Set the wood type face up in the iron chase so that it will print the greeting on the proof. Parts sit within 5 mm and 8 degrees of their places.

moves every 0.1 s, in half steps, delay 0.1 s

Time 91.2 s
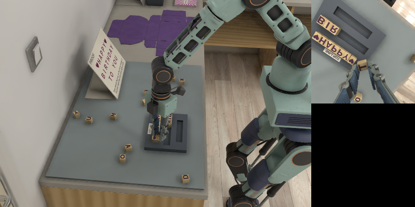C540 R509720470499600500577500436023e568586479

R535524584501426499500
R526522562501446499500
R516516538500466500500
R507512515500484500500
R501510504
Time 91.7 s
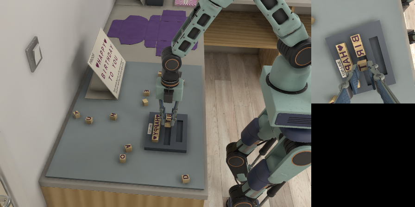C540 R517725490500600500599500489023e567583494

R500508500501500499500
hold
R500500500500500500500
hold
hold
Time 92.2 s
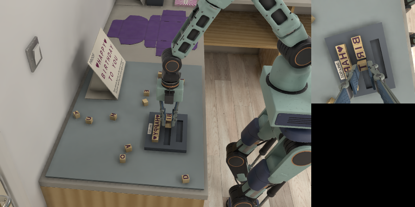C540 R517726490500600500600500491023e566584494

R500508503
R501518504
R500520503
R501518501
R500516503
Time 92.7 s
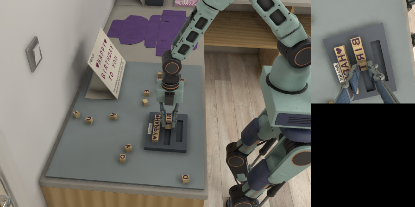C540 R517729491500600500600500491023e564586494

R500514503
R500510503
hold
hold
R500500500500500500510
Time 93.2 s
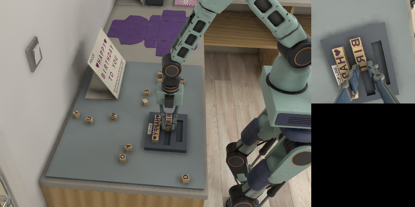C540 R517732491500600499600500491023e562587495

R500500500500500500509
R500500500
hold
hold
hold
R500480500
